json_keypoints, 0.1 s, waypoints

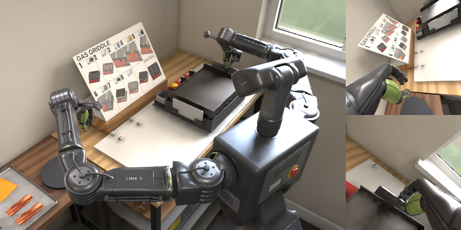R 576 -441 1044, 0 4 -100, 27 -96 -3, 0, tips 15 40 124, 23 53 125, 6 52 125, -10 43 56, -22 42 51. L 552 319 1084, 0 1 -100, -70 71 1, 18, tips 15 -30 124, 24 -64 126, 7 -63 125, -10 -40 66, -21 -39 59. Base. Camera -370 677 1929, 59 -49 -64, -62 -78 2
{"right": {"points": [576.5, -444.8, 1163.9, 573.7, -430.9, 1044.4, 579.1, -450.1, 1043.7], "thumb": [15.1, 39.9, 123.8], "index": [23.2, 52.5, 125.0], "middle": [5.5, 52.5, 125.0], "ring": [-9.9, 43.0, 56.0], "little": [-22.0, 42.0, 50.6]}, "left": {"points": [551.4, 317.8, 1203.6, 538.4, 332.8, 1083.8, 565.1, 305.9, 1083.5], "thumb": [15.4, -30.5, 123.9], "index": [23.5, -63.7, 125.8], "middle": [6.7, -63.2, 125.4], "ring": [-10.0, -39.9, 65.7], "little": [-21.4, -38.5, 59.0]}, "base": [0.0, 0.0, 0.000]}

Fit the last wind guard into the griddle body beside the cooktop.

{"right": {"points": [576.8, -444.0, 1155.9, 573.4, -428.1, 1036.5, 578.8, -447.3, 1035.5], "thumb": [17.3, 58.4, 116.2], "index": [21.1, 42.4, 120.6], "middle": [5.4, 43.5, 120.2], "ring": [-10.1, 42.8, 55.9], "little": [-21.4, 41.5, 50.8]}, "left": {"points": [550.7, 319.0, 1203.5, 538.1, 333.7, 1083.5, 565.2, 305.8, 1083.5], "thumb": [15.2, -29.7, 124.2], "index": [23.5, -63.6, 125.8], "ring": [-10.1, -39.9, 65.9], "little": [-21.1, -38.5, 59.0]}}
